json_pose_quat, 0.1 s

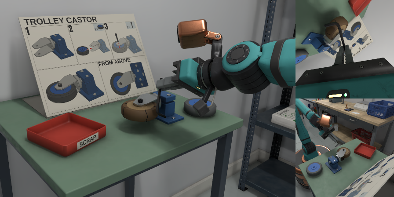R 505 267 985, 77 52 -38, -31 81 49, 6. Camera -197 516 1216, 90 -27 -34, -27 -96 4
{"arm": {"position": [0.505, 0.267, 0.985], "rotation": [0.467, -0.013, 0.830, 0.305], "gripper": 0.006}}

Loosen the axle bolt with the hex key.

{"arm": {"position": [0.520, 0.255, 1.000], "rotation": [0.515, 0.102, 0.782, 0.335], "gripper": 0.000}}
